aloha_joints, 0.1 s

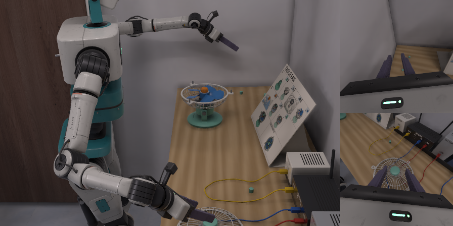R joints -23 38 56 85 -92 86 -72, 340 -572 108, 66 37 -66, 49 -87 0, 66. L joints 65 58 -60 78 -128 48 30, 714 452 259, 79 8 -60, 10 -99 0, 34. Torso joints 391. Base. Camera 166 -1497 917, 9 89 -45, 99 -13 -5
[1.140, 1.013, -1.046, 1.364, -2.238, 0.830, 0.529, 0.27, -0.399, 0.668, 0.969, 1.485, -1.610, 1.493, -1.254, 0.52, 0.391, 0.000, 0.000, 0.000]

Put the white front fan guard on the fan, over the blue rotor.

[1.141, 1.012, -1.047, 1.364, -2.239, 0.830, 0.528, 0.27, -0.386, 0.659, 0.941, 1.474, -1.620, 1.472, -1.265, 0.52, 0.391, 0.000, 0.000, 0.000]
